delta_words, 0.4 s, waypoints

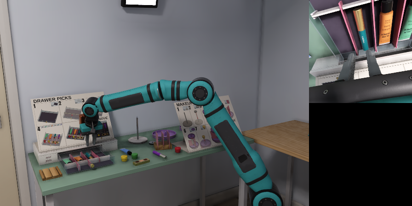R -357 527 1529, -15 95 28, -87 0 -49, 25. Base. Camera 618, 0 20 98, 100 2 0

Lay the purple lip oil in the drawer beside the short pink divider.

R right 161 up 15 near 16 tipaway 4 ccw 3 tipleft 3 open 15 B500500500
